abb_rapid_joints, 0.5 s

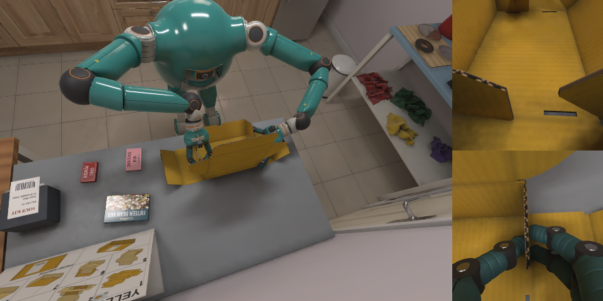R joints 133 67 -98 129 -123 74 10, 551 -122 42, 66 0 -75, 0 -100 0, 0, tips 0 -8 145, 12 8 146, -12 7 146. L joints 82 77 -55 105 -43 43 -161, 523 95 16, 7 -88 -48, -100 -3 -9, 126, tips 0 99 129, 12 -98 132, -12 -98 132. Torso joints 348. Base. Camera 810 -226 798, -35 26 -90, 31 94 15
T_ROB_R: MoveAbsJ [133.2,66.8,-97.9,128.7,-122.8,74.1,9.9], vmax, fine, tool0;
T_ROB_R: g_MoveTo 0.0;
T_ROB_R: Set_thumb [0.0,-7.8,144.9];
T_ROB_R: Set_index [11.5,7.7,146.2];
T_ROB_R: Set_middle [-11.5,7.5,146.2];
T_ROB_L: MoveAbsJ [81.6,77.4,-55.4,104.9,-42.9,43.4,-160.9], vmax, fine, tool0;
T_ROB_L: g_MoveTo 126.1;
T_ROB_L: Set_thumb [0.0,98.8,129.0];
T_ROB_L: Set_index [11.5,-97.7,131.7];
T_ROB_L: Set_middle [-11.5,-97.8,131.8];
Set_torso [347.9];
Set_base [0.0,0.0,0.0];

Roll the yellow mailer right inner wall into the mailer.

T_ROB_R: MoveAbsJ [132.7,66.5,-98.2,128.4,-122.8,73.8,9.8], vmax, fine, tool0;
T_ROB_R: Set_thumb [0.0,0.9,141.0];
T_ROB_R: Set_index [11.5,2.1,144.2];
T_ROB_R: Set_middle [-11.5,0.0,143.0];
T_ROB_L: MoveAbsJ [83.3,76.8,-55.2,102.6,-41.9,46.9,-159.7], vmax, fine, tool0;
T_ROB_L: Set_thumb [0.0,83.3,139.1];
T_ROB_L: Set_index [11.5,-87.2,137.4];
T_ROB_L: Set_middle [-11.5,-82.9,139.5];
Set_base [-0.1,-0.1,0.0];
